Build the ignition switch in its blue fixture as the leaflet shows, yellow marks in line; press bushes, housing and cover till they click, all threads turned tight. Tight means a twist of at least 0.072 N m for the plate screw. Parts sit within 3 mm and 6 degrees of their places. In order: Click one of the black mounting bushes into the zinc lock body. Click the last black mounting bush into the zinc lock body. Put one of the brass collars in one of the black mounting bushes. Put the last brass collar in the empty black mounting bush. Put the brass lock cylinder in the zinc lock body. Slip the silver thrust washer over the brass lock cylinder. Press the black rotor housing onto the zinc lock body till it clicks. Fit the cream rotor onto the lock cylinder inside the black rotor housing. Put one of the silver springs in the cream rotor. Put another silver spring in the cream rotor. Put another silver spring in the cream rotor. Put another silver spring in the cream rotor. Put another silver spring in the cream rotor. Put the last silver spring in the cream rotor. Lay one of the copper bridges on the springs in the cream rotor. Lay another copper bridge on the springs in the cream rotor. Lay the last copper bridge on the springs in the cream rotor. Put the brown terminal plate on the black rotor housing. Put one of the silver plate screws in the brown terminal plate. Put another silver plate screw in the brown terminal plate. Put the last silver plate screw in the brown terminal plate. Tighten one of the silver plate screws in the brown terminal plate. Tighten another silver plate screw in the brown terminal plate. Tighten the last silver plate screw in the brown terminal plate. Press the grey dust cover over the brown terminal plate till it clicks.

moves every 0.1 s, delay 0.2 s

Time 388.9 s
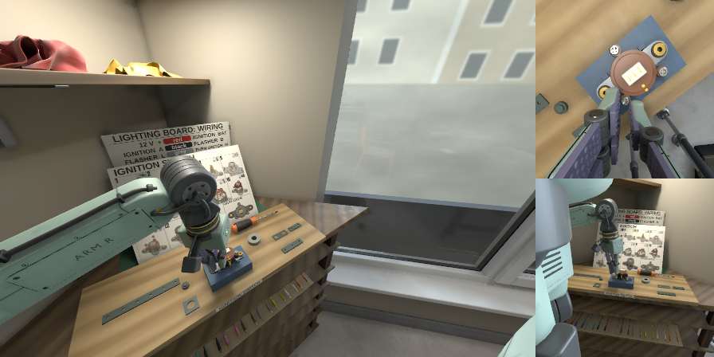C528 R469594321503599517599500484009e404563252

R502500500500475500500
R504500498500456501500e509463490
R505500499500450501500e512456490
R505500500500450500500e513463498
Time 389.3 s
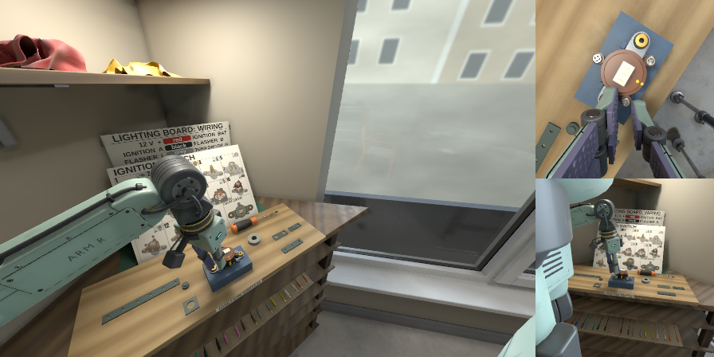C528 R468594321506599516594499465013e404563251

R504500501501456500495e509479507
R501500500501489500500e498507508
R497500500500525500500
R495500500500545499500
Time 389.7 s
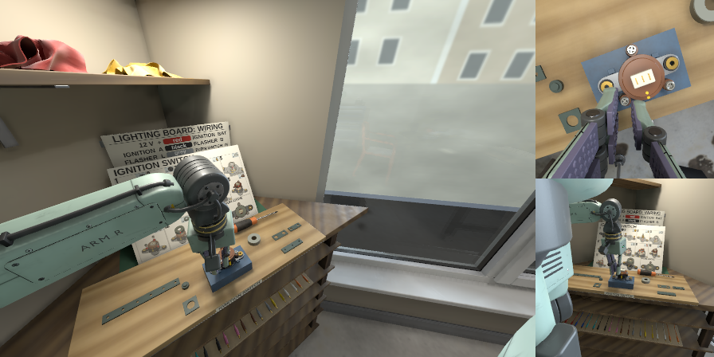C528 R470594321494598516595500532012e408548250

R495500500500550499500e489538502
R496500501500549500500e494522498
R497500501500543501504e497513500
R500500501500511500500
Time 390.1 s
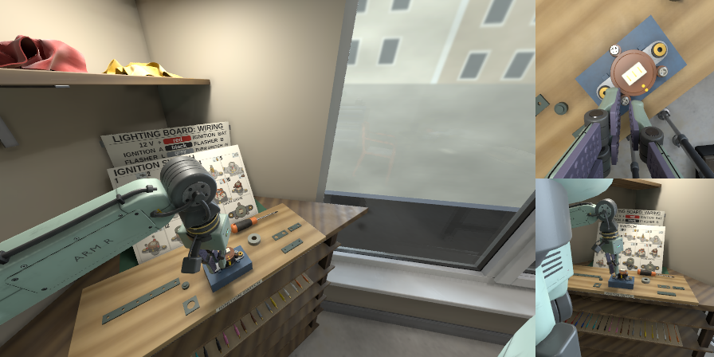C528 R469594321503598517599500484008e404562252

R502500500500475500500
R504500498500455500500e509464489
R504500498500451500500e513457489
R504500500500451500500e514463499
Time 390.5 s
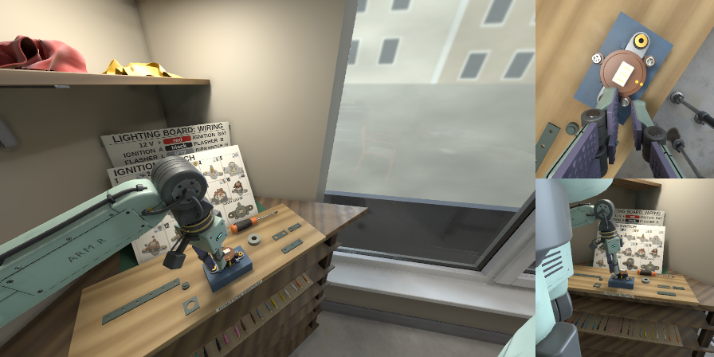C528 R469595321506598516594500466013e404562251

R504500501500456500495e509479509
R501500501500489500500e498507510
R498500499500525500500
R496500499500545499500
